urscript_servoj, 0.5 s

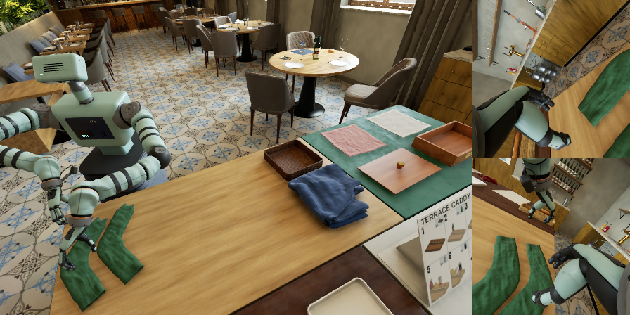R joints 107 34 -97 106 65 -65 130, 496 76 174, 5 28 -96, 98 15 10, 56, tips 13 6 105, 18 74 105, 3 74 105. L joints 67 50 -44 79 78 -74 19, 665 229 178, 18 22 -96, -82 58 -3, 55, tips 13 -6 104, 18 -72 105, 3 -74 105. Torso joints 244. Base. Camera 1021 780 853, -78 -8 -62, -5 100 -6
servoj([1.8678, 0.5957, -1.6880, 1.8580, 1.1349, -1.1382, 2.2685]) # right
rq_move(78) # right
set_thumb([0.013, 0.006, 0.105]) # right
set_index([0.018, 0.074, 0.105]) # right
set_middle([0.003, 0.074, 0.105]) # right
servoj([1.1770, 0.8726, -0.7597, 1.3806, 1.3609, -1.2917, 0.3257]) # left
rq_move(82) # left
set_thumb([0.013, -0.006, 0.104]) # left
set_index([0.018, -0.072, 0.105]) # left
set_middle([0.003, -0.074, 0.105]) # left
set_torso([0.244])
set_base([0.000, 0.000, 0.0000])

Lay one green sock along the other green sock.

servoj([1.8679, 0.4828, -1.7751, 1.9434, 1.1526, -1.3683, 2.4993]) # right
rq_move(88) # right
set_thumb([0.013, 0.006, 0.104]) # right
set_index([0.018, 0.073, 0.105]) # right
set_middle([0.003, 0.072, 0.105]) # right
servoj([1.1506, 0.7496, -0.7973, 1.2356, 1.2649, -1.1705, 0.2337]) # left
rq_move(105) # left
set_thumb([0.013, -0.010, 0.104]) # left
set_index([0.018, -0.069, 0.105]) # left
set_middle([0.003, -0.070, 0.105]) # left
set_base([0.000, 0.000, -0.0001])
